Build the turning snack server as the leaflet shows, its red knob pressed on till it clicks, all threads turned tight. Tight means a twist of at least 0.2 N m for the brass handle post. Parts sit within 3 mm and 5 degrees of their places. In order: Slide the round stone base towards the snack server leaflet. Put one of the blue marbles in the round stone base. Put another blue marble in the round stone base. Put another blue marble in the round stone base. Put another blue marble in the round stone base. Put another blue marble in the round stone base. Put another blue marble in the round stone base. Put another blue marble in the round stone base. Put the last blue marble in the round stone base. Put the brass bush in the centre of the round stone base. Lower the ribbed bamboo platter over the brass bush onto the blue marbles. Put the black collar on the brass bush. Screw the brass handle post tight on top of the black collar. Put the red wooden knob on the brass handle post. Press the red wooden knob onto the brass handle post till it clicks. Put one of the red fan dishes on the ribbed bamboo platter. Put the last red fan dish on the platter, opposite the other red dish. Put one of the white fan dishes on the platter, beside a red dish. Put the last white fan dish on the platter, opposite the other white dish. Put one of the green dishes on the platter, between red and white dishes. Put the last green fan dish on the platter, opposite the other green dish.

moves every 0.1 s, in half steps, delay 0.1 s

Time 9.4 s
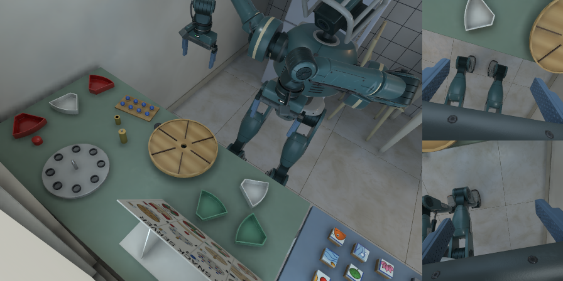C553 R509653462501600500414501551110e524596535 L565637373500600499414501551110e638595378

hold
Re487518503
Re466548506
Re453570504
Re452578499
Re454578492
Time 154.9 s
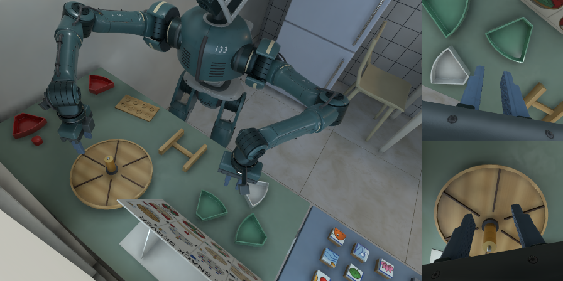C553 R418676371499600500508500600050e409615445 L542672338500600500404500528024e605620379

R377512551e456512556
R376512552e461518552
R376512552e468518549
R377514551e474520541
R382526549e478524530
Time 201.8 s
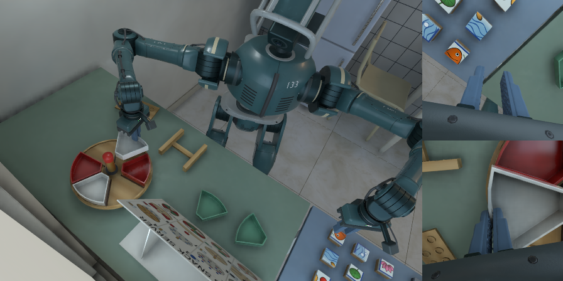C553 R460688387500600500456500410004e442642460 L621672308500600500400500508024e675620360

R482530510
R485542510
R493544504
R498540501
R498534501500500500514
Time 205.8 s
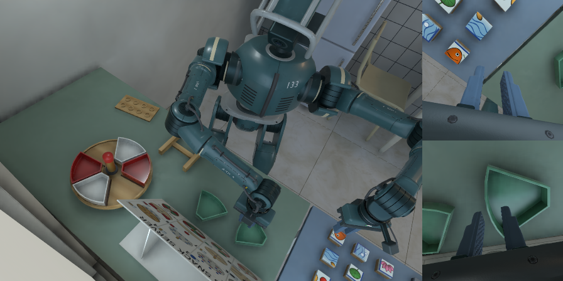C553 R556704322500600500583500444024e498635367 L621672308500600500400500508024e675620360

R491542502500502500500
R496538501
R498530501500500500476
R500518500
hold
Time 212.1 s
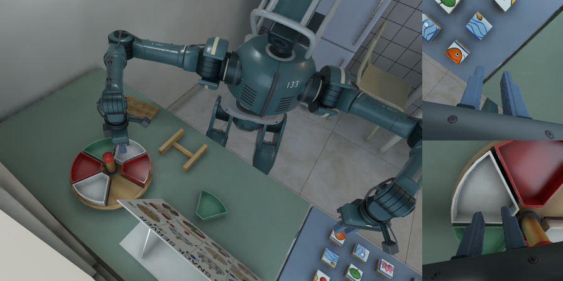C553 R460690373500600500521500402024e440637445 L621672308500600499400500508024e675620360

R623502452499542498500
R623504452499542498500
R620502452499540498500e522468397
R620502452500540497500e535466388
R621502454500542497500e545472387
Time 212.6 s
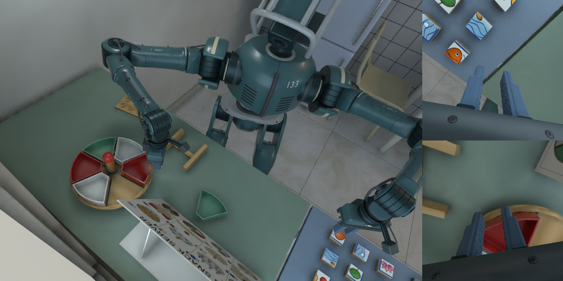C553 R489690362499600500488500401024e445628418 L621672308500600500400500508024e675620360

R621502454499542498500e555476389
R621502454499542498500e566478393
R620500452499542498500
R620504452499540498500
R611516457500538497500
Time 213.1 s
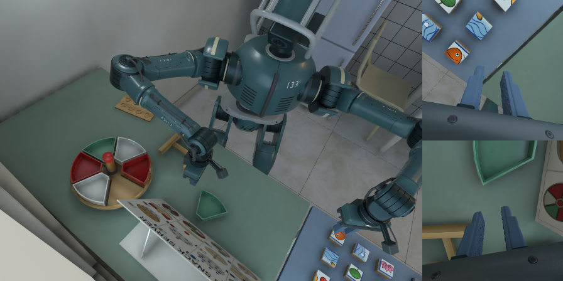C553 R520690349499600500452500412024e463623390 L621672308500600500400500508024e675620360

R593532464502532499500
R555540479500520500500e548512458
R522540492e523512480
R503526497
R499510498499500498500
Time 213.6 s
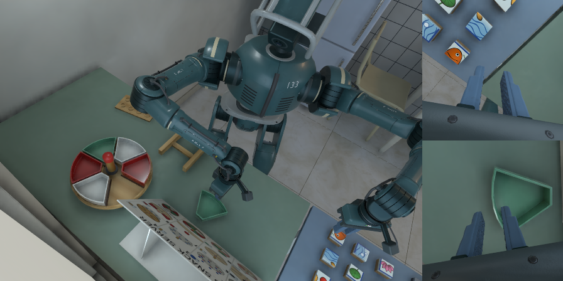C553 R537699343499600501436500423024e474627380 L621672308500600499400500508024e675620360

hold
hold
R495514504
R490530506500502500500
R490542506
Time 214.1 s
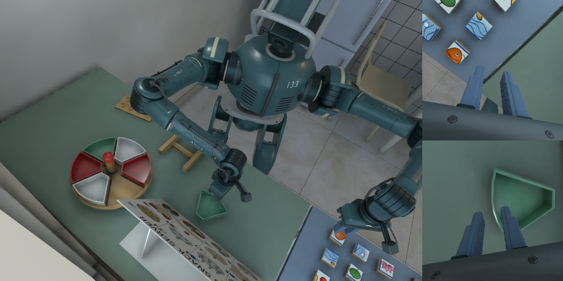C553 R536701343500600500436500423024e473628380 L621672308500600500400500508024e675620360

R491544505
R497538503
R498530501500500500476
R500516500
hold
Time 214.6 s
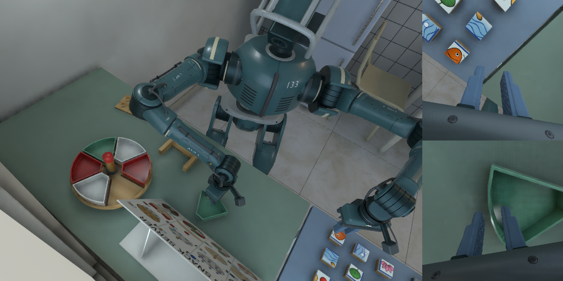C553 R535711344500600500435500424024e473633380 L621672308500600500400500508024e675620360

hold
R500500500
hold
hold
hold
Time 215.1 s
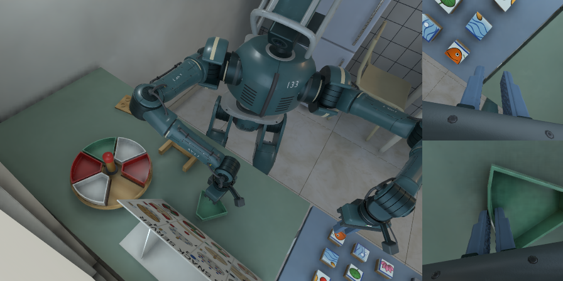C553 R535711344500600500435500424005e473633380 L621672308500600500400500508024e675620360

R500496500
R497474500
R489446502500504500500e488468513
R463426509500526500500e468454533
R431418515500552500500
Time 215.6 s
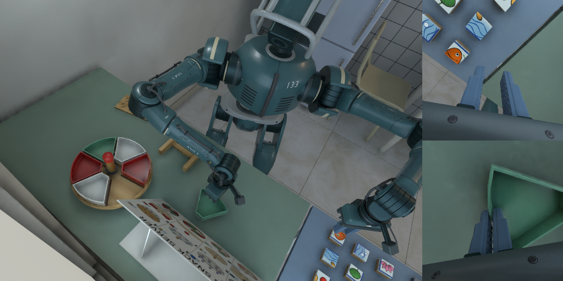C553 R531702345500600500430500429004e470627383 L622672308500600500400500508024e675620360

R404426520500566500500
R385438523500572500500
R377448519500576500500e434482592
R373452509501582502500
R374452495501586502500
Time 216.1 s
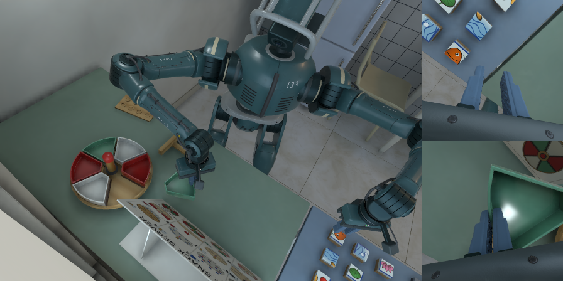C553 R502685350500600500401500488004e452622405 L621672308500600500400500508024e675620360

R374454479501586502500
R379454461500584500500
R385456449500584500500e500490506
R391466444501584502500e509486487
R402486445500582503500e513490475
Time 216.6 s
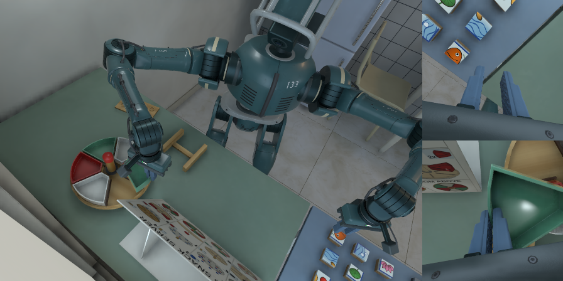C553 R474675341501600500417501555004e449621412 L621672308500600499400500508024e675620360

R421528455500560503500
R442566466500534503500
R467574481500514503500
R489558491
R500532497
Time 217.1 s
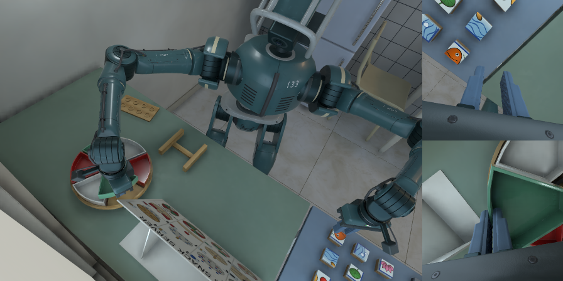C553 R458686332500600500444500583004e450625407 L621672308500600500400500508024e675619360

R500510500500500500500
R500500500
hold
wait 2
R501500502
hold
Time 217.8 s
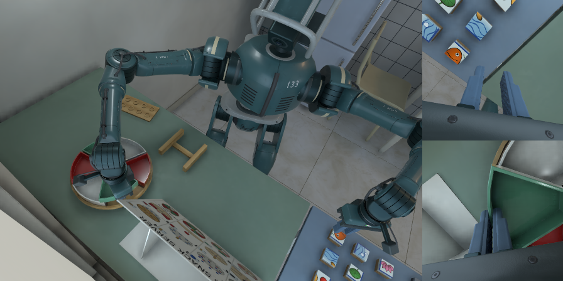C553 R458688332500600500444500583004e450626407 L621672308500600500400500508024e675619360

hold
hold
R509512508
R517526517
R515538514
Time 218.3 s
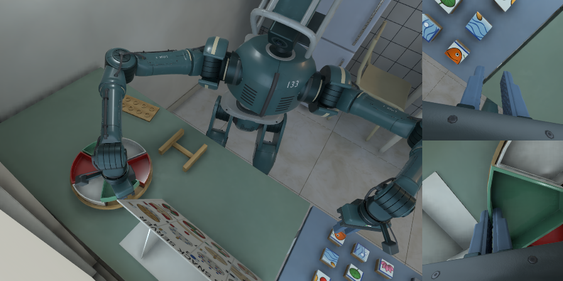C553 R460691334500600500443500582004e449627408 L621672308500600500400500508024e675619360

R507540508e498508501
R503540503e502504496
R503532500500502500514e502508493
R500518500
R500506500500500500500
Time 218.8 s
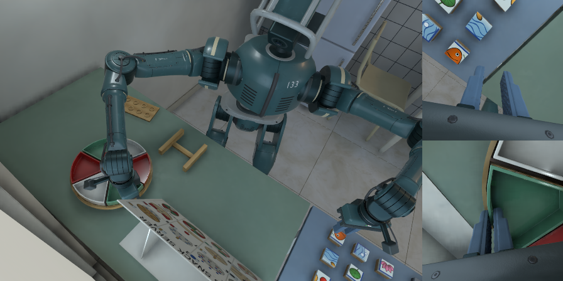C553 R461699335500600500444500583018e449629407 L621672308500600500400500508024e675620360

hold
R500496500
R501472504
R505446512497504503500
R513434534490522519500
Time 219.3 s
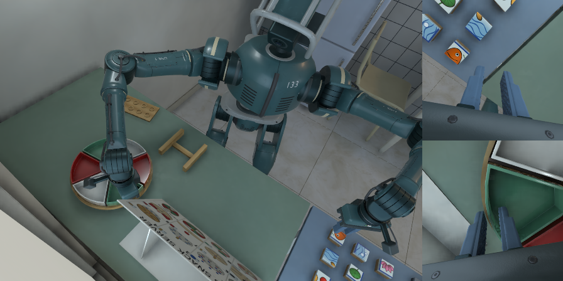C553 R462694336499600499445500583018e449627409 L621672307500600500400500508024e675620360

R523434560482540537540
R531436582478552548540
R533438593482556553540e499462527
R527456580488548545540e510464499
R517478554493536532540
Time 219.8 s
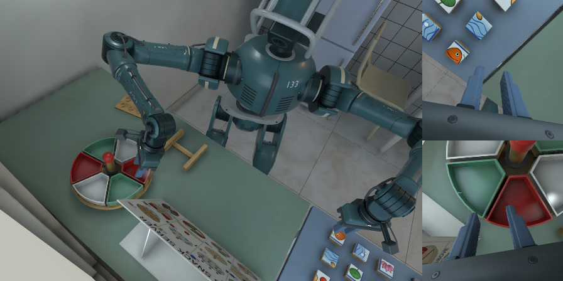C553 R469678357456589494487501599050e447619419 L622672308500600500400500508024e675620360

R508496528499520520540
R502500509501508507540
R501500502501502502540
R500500500500500500537
hold
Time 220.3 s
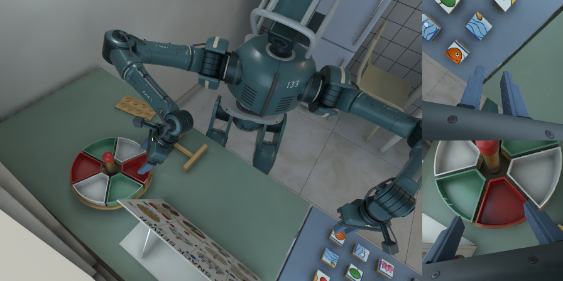C553 R470677359450586496493500600095e448617417 L621672308500600500400500508024e675620360

hold
hold
hold
hold
hold
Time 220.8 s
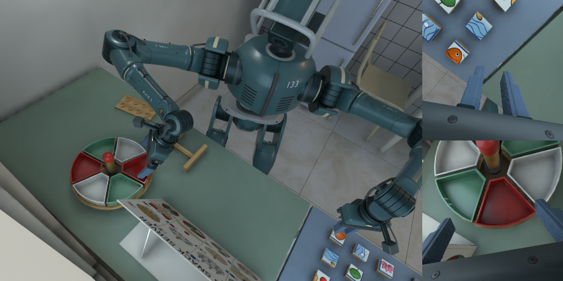C553 R470678359450587496493500600110e448617417 L621672308500600500400500508024e675620360

hold
hold
hold
hold
hold
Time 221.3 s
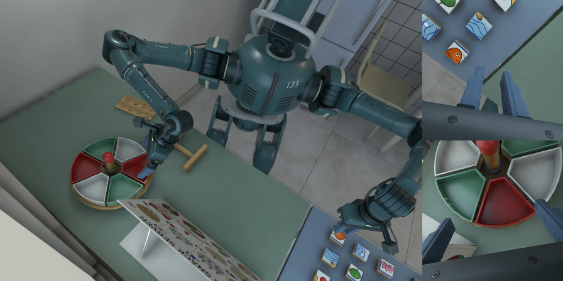C553 R470678359450587496493500600110e448617417 L621672308500600500400500508024e675620360

done
